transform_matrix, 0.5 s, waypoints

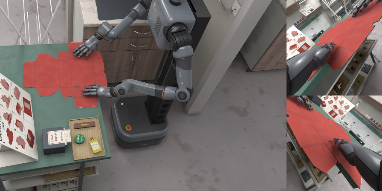R 459 -181 -28, 16 7 -98, 89 41 18, 29, tips 58 103 74, 33 142 96, 6 154 100, -22 145 96. L 445 181 -29, 15 -9 -98, -89 42 -17, 30, tips 58 -103 74, 33 -143 95, 6 -155 98, -22 -145 96. Base. Camera 783 1263 1580, -31 -52 -79, -95 25 20
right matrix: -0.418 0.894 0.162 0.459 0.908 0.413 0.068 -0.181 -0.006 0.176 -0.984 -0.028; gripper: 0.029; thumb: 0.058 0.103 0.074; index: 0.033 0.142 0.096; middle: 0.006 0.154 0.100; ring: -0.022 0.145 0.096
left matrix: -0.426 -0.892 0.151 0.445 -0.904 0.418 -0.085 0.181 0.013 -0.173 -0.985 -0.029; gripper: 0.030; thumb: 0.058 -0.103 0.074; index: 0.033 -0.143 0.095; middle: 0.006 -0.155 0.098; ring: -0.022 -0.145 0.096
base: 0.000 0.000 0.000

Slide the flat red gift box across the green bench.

right matrix: -0.420 0.898 0.132 0.450 0.908 0.416 0.058 -0.179 -0.002 0.144 -0.990 -0.034; gripper: 0.014; index: 0.033 0.141 0.098; middle: 0.006 0.145 0.110; ring: -0.022 0.144 0.098
left matrix: -0.429 -0.895 0.124 0.431 -0.903 0.422 -0.075 0.184 0.015 -0.144 -0.989 -0.035; gripper: 0.013; thumb: 0.059 -0.103 0.074; index: 0.033 -0.141 0.099; middle: 0.006 -0.147 0.108; ring: -0.022 -0.142 0.099
base: 0.000 0.000 0.001
